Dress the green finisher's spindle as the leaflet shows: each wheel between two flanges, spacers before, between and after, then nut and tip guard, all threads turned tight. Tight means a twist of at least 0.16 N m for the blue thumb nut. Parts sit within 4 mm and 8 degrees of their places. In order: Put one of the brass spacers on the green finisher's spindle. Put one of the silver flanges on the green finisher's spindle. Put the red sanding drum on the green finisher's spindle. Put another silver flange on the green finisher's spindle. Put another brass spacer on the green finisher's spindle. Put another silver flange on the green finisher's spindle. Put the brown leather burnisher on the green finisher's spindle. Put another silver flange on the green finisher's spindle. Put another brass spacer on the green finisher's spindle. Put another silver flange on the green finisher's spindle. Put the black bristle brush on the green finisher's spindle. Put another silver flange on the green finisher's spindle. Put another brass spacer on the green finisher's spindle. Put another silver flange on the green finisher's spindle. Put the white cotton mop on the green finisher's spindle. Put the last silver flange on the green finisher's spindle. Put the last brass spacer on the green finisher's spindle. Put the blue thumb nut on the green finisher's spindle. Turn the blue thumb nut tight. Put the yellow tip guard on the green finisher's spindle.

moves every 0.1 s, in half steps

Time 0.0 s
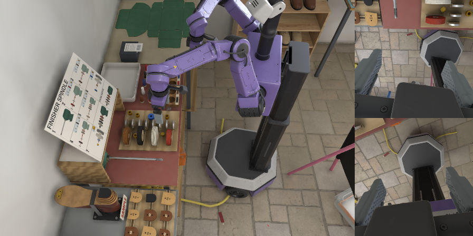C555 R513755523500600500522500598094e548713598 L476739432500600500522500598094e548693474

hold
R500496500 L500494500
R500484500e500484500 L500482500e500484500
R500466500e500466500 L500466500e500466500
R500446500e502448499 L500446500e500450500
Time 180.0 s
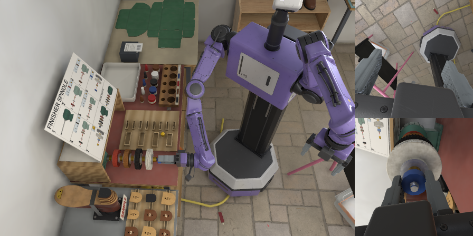C555 R466810415400500504501596526034e510765483 L605714362500600500427500568094e606669445

hold
hold
R498500501454500500504
R498500501407500503500
R498500501371500505500e499522513
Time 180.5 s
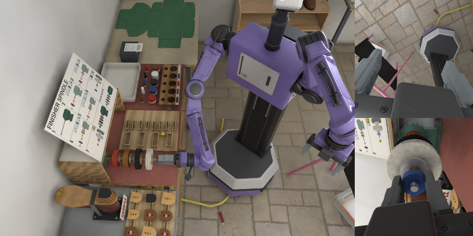C555 R466810415400500504501599517035e510766483 L605714361500600500427500568094e606669445

R498500501356500505500
R498500501352500504500
R498500501350500505500
R498500501350500505500
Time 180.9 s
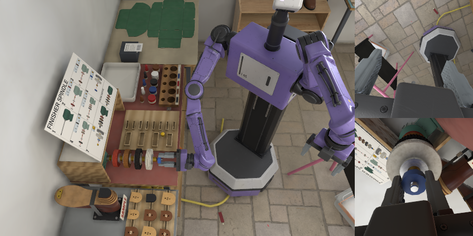C555 R466810415400500505497576435035e510769485 L605714361500600500427500568094e606669445

R498500501350500505500
R498500501350500505500
R498500501350500505500e502520514
R498500501350500505500
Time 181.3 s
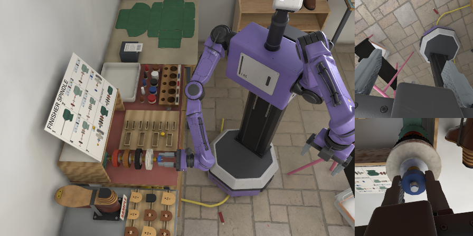C555 R466810415400500505495505400035e511772486 L605714361500600500427500568094e606669445

R498500501350500505500
R498500501350500505500
R498500501350500505500
R498500501350500505500
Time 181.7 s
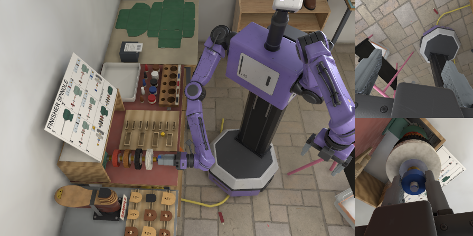C555 R466810415400500505497431428035e511774487 L605714361500600500427500568094e606669445

R498500501364500505511
R498500501436500501500
R498502501520500498500e503504503
R500502500590500496500
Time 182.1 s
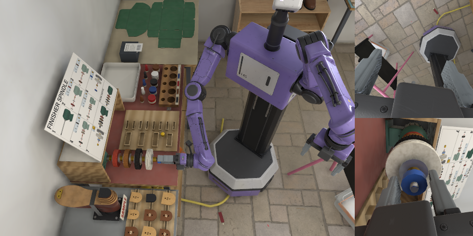C555 R465810415400500505498405467046e512775488 L605714361500600500427500568094e606669445

R500502500623500495500
R500500500634500496500
R500500500636498495500
R500498500636498495500
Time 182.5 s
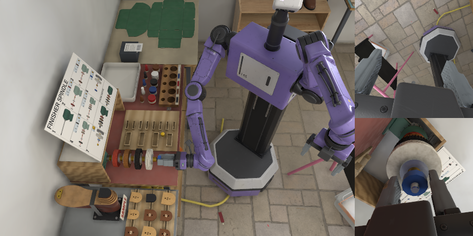C555 R466811415400500505496448415046e511774487 L605714361500600500427500568094e606669445

R500498500636500495500
R501500502638500495500
R500500500638500495500e498490494
R500500500638500495500
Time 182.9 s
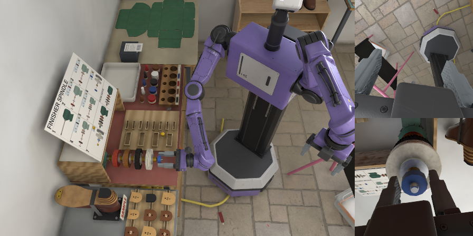C555 R466810415400500504496510401046e510771486 L605714361500600500427500568094e606669445

R500500500636500495500
R500498500636500495500
R501500502636500495500
R500500500638500495500
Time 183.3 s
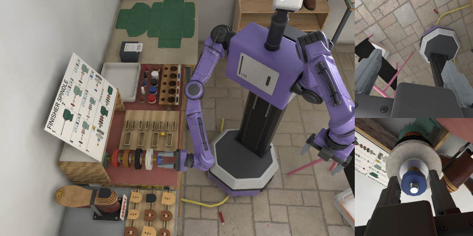C555 R466810415400500505497581441046e510769485 L605714361500600500427500568094e606668445

R500500500638500495500
R500500500638500495500
R500498500623500495483e498488494
R500500500553500498500
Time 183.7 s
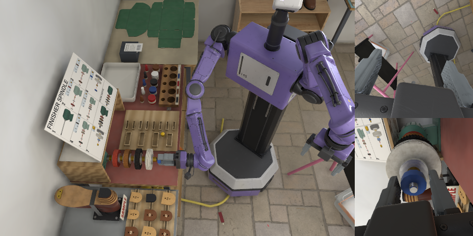C555 R466810415400500504500599511038e510766483 L605714361500600500427500568094e606668445

R500500500473500499500
R499500502407500503500
R499500502376500503500
R499500502366500504500
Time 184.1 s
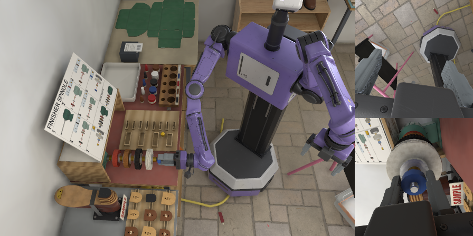C555 R466810415400500504499599484037e510768484 L605714361500600500427500568094e606668445

R499500502364500503500
R498500501362500503500
R498502501362500503500
R500502500362500503500e503518512
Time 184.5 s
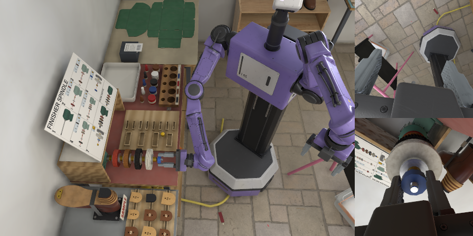C555 R466810415400499505496569428037e510770485 L605714361500600500427500568094e606668445

R500502500364500503500
R498502501364498503500
R498502501364498503500
R498502501362498503500
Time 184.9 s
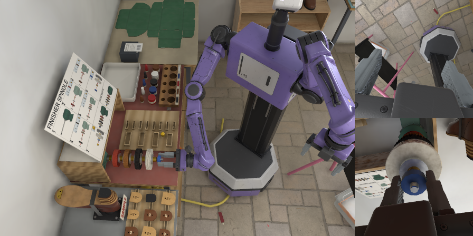C555 R465810415400500505495492400037e511772486 L605714361500600500427500568094e606669445

R498502501362498505500
R498502501362500505500e503516512
R498502501364500505500
R498502501364498505500
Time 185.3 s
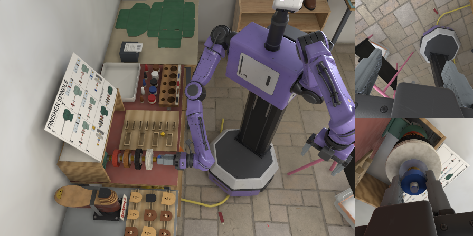C555 R465810415400500505496433426037e512774487 L605714361500600500427500568094e606669445

R498502501371498505500
R498502501405498502500
R500502500444498501500
hold
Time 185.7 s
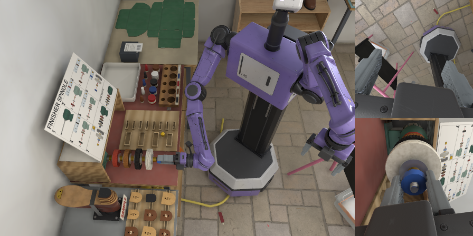C555 R465810415400500505499402481037e512776488 L605714361500600500427500568094e606669445

hold
hold
hold
R500500500543500498510
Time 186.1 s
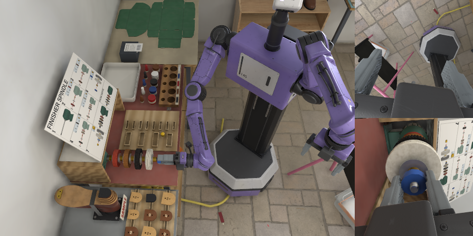C555 R465810415400500505499401487037e512776488 L605714361500600500427500568094e606669445

R500500500584500497509e500498500
R500500500619500496500
R500500500631500494500
R500500500636500495500
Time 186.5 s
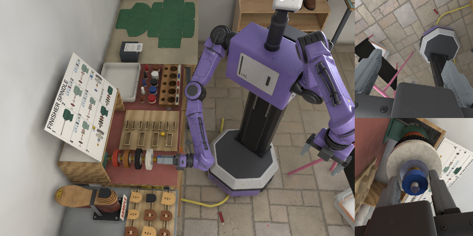C555 R465811415400500505497420440046e511775488 L605714361500600500427500568094e606669445

R500500500636500495500
R500498500636498495500
R500498500636500495500
R500500500638500495500e496488495
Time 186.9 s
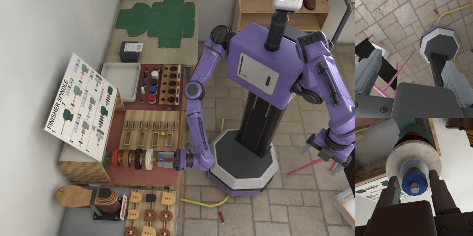C555 R465810415400500504496482402046e510773487 L605714361500600500427500568094e606669445

R500500500638500495500
R500500500638500495500
R500498500636500495500
R500500500636500495500
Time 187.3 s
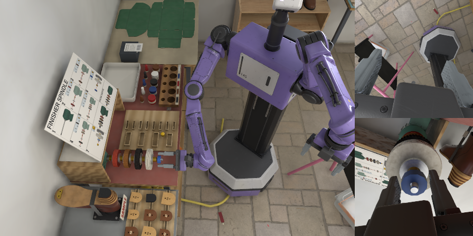C555 R465810415400500504496561421046e510770486 L605714361500600500427500568094e606669445

R500500500636500495500
R500500500636500495500e498486494
R500500500636500495500
R500500500638500495500
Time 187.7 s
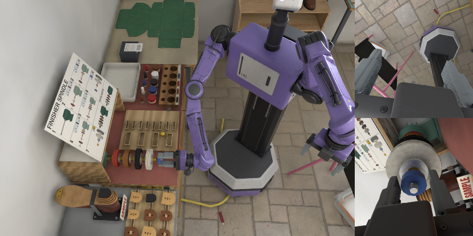C555 R465811415400500504498597474046e510768484 L605714361500600500427500568094e606669445

R500498500623500495482
R500500500555500497500
R501500502473500499500
R501500502407500503500
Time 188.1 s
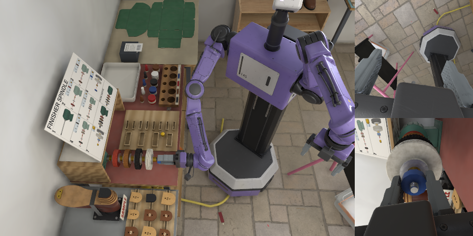C555 R465810415400500504500600509036e510766483 L605714361500600500427500568094e606669445

R501500502376500503500e499520513
R501500502366500504500
R501500502364500503500
R501502502362500503500
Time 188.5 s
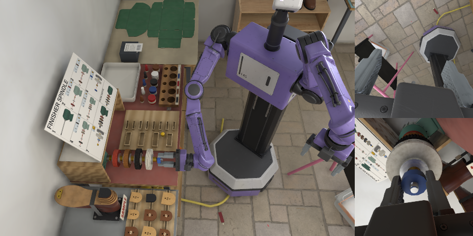C555 R465810415400499504497581442036e510769485 L605714361500600500427500568094e606669445

R501502502362500503500
R501502502362500503500
R501502502364500503500
R501502502364498503500e499518513
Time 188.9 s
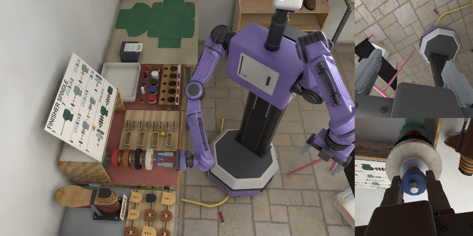C555 R465810415400499505495520402036e511771486 L605714361500600500427500568094e606669445

R501502502362498503500
R501502502362498503500
R500502500362498503500
R500502500362498503500
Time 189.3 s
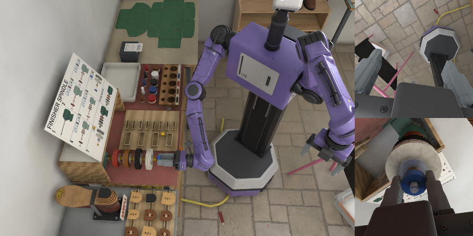C555 R465810415400500505496448415036e511773487 L605714361500600500427500568094e606668445

R500502500362498505500
R500502500364498505500
R500502500376500503510e503514510
R500502500446500501500
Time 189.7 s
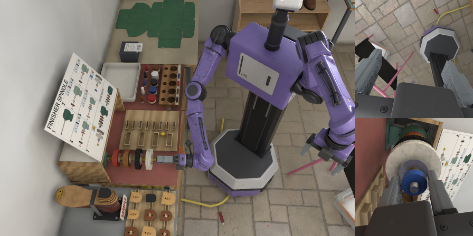C555 R465811415400501505498405469047e512775488 L605714361500600500427500568094e606668445

R500500500527500499500
R498498501593498497500
R498498501624498497500
R501500502634498496500
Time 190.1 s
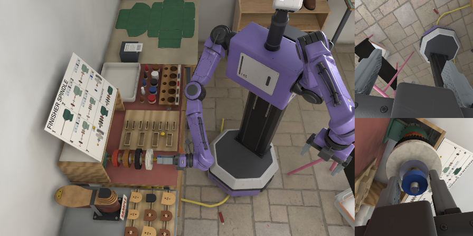C555 R465810415400500505497426432046e511775488 L605714361500600500427500568094e606669445

R500500500636500495500e498490494
R500500500636500495500
R500500500636500495500
R500500500636500495500
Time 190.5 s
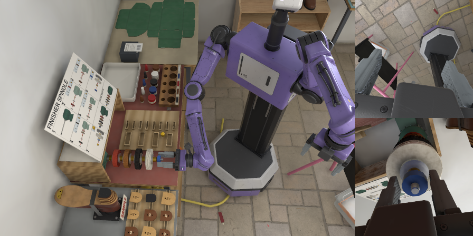C555 R465811415400500505495491400046e511773487 L605714361500600500427500568094e606669445

R500498500636500495500
R500498500636500495500e496488495
R500500500638500495500
R500500500638500495500
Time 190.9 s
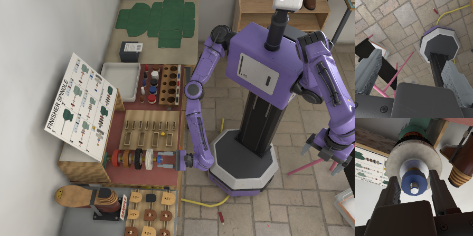C555 R465810415400500505496554416046e510771486 L605714361500600500427500568094e606669445

R500500500638500495500
R501500502636500495500
R500498500636500495500
R500500500636500495500
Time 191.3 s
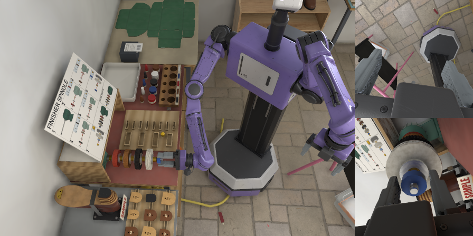C555 R465810415400500505499599484046e510768484 L605714361500600500427500568094e606669445

R500500500629500495500e498486494
R500500500596500496500
hold
hold
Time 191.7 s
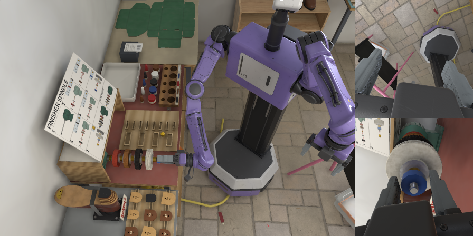C555 R465810415400500504501594533046e510766483 L605714361500600500427500568094e606669445

hold
hold
hold
R501500502459500501482
R501500502418500502500
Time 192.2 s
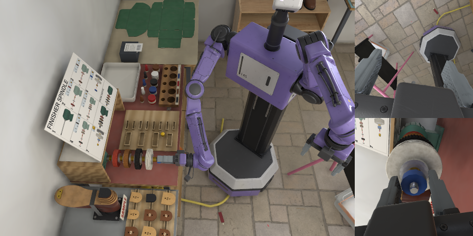C555 R465810415400500504501595531036e510766483 L605714361500600500427500568094e606669445

R501500502383500504500
R501500502368500504500
R501500502364500505500
R501500502362500503490
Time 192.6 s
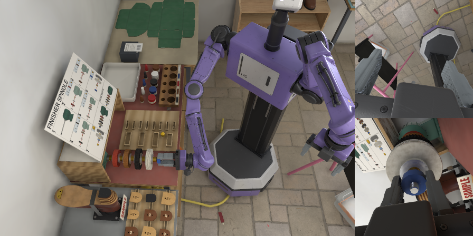C555 R465810415400500504499597475036e510768484 L605715361500600500427500568094e606669445

R501500502362500503500e503522512
R501500502362500503500
R501502502364500503500
R501502502364500503500
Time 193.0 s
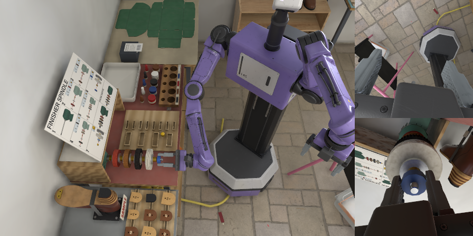C555 R465810415400499505496546411036e511771486 L605714361500600500427500568094e606668445

R501502502364500503500
R501502502364500503500
R501502502364500503500
R501502502362498503500
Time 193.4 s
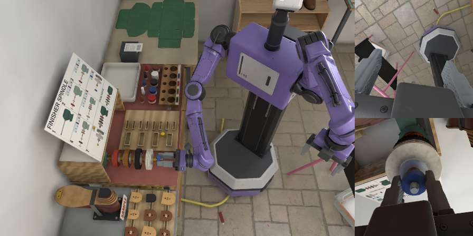C555 R465810415400500505495483402036e511773487 L605715361500600500427500568094e606668445

R501502502362498505500e501518512
R501502502362500505500
R501502502364500505500
R501502502376500503510
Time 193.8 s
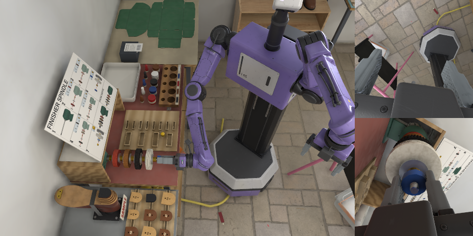C555 R465810415400500505497415447036e512775488 L605714361500600500427500568094e606669445

R501500502446500501500
R500500500527498499500
R499498498593498497500e498496499
R500500500624500497500
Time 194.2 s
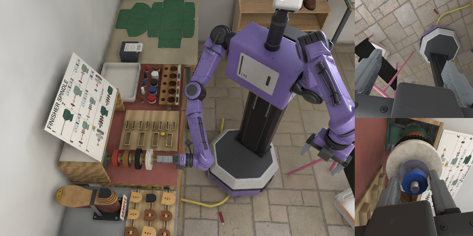C555 R465810415400500504498411454046e511775488 L605714361500600500427500568094e606669445

R500500500634500496500
R500500500636500495500
R500500500636500495500
R500498500636500495500
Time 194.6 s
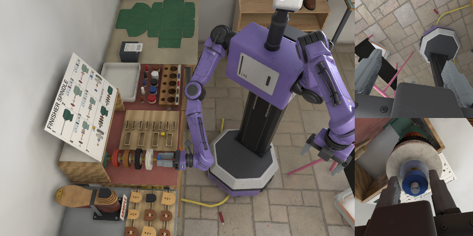C555 R465810415400500505496464407046e511774487 L605714361500600500427500568094e606668445

R500500500636500495500
R498498501636500495500e495490495
R498500501636500495500
R498500501638500495500
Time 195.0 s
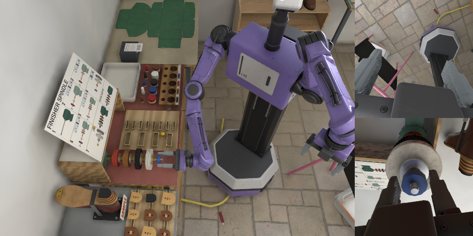C555 R465810415400500505495528404046e510772486 L605714361500600500427500568094e606669445

R500500500638500495500
R500498500638500495500
R501500502636500495500
R500498500636500495500
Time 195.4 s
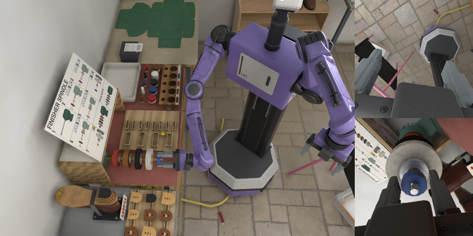C555 R465810415400500505498590457046e510769485 L605714361500600500427500568094e606669445

R500500500636500495500e498486492
R500500500623500495482
R500500500555500497500
R500500500473500499500
